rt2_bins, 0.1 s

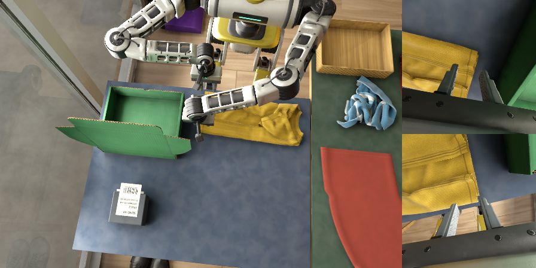R 271 -108 77, 12 9 -99, 4 -100 -9, 40. L 419 -102 77, -13 8 -99, 4 -100 -8, 40. Base. Camera 809 -20 1220, -29 -6 -96, -20 98 0

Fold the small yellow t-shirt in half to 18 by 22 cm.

0 129 127 125 129 129 128 161 128 127 125 129 129 128 162 128 128 128
